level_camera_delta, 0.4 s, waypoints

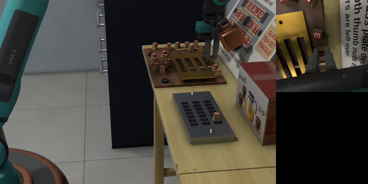R 242 571 1362, 0 100 0, 98 0 18, 14. Camera 606, -1 46 89, 100 2 0

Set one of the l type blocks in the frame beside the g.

R499459492500500500486
